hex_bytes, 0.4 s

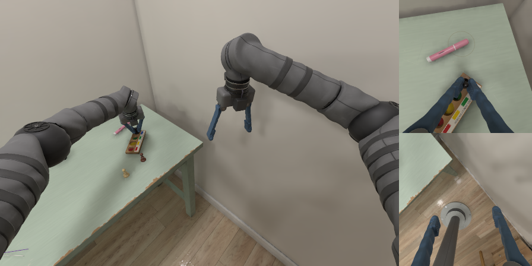R 102 403 442, 0 100 0, 96 0 28, 124. L -320 593 664, -17 93 34, 89 0 45, 8. Camera 632, 0 68 73, 100 0 0

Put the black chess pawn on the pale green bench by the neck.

8008008008008008000008227FF7AC800800800FF4
